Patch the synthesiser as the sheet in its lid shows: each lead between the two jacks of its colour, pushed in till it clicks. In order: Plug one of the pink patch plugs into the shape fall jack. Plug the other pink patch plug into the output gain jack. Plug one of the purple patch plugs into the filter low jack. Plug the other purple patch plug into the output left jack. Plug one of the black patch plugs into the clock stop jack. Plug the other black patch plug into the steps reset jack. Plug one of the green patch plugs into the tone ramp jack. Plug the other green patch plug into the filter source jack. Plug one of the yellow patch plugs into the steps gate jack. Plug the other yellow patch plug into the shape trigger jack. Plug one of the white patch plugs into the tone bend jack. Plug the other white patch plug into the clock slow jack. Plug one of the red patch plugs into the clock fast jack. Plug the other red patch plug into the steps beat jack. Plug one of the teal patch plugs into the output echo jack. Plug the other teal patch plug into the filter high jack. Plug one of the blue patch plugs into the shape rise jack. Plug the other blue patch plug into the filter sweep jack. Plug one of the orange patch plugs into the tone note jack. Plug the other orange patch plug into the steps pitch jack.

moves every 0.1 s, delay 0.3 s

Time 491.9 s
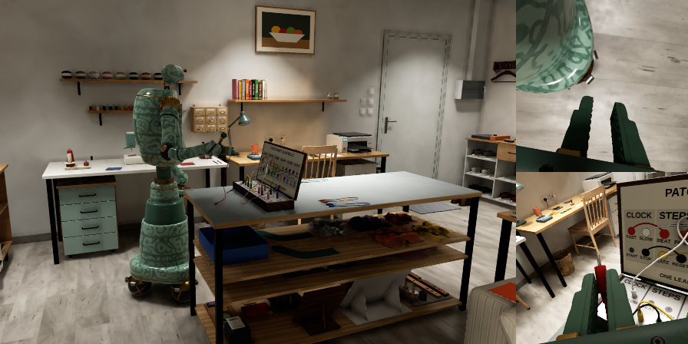C512 R467595823534527590594500465010e384588800 L349720977481598494471500596020e319607976

R508517519480477501500e540484503
R508515517480478499500e537486507
R508513515480478497500e534488511
R507511514480478495500e530491514
R507510513480478493500e526494515
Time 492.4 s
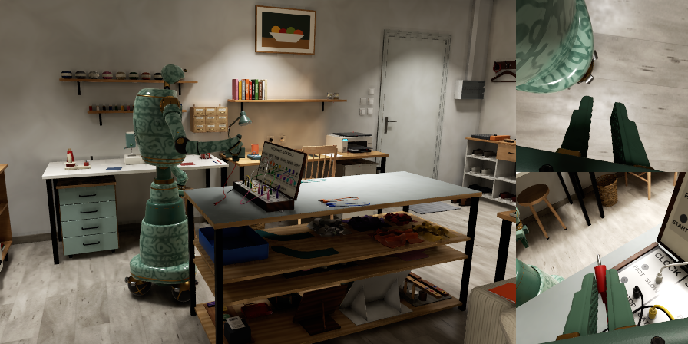C512 R471608836492560580600500510010e406579801 L349720977481598494471500596020e319607976

R507508512481478492500e522497516
R507506511482478490500e518496513
R507506509483478488500e512496509
R506505508483478487500e508501510
R506505508484478486500e504504508
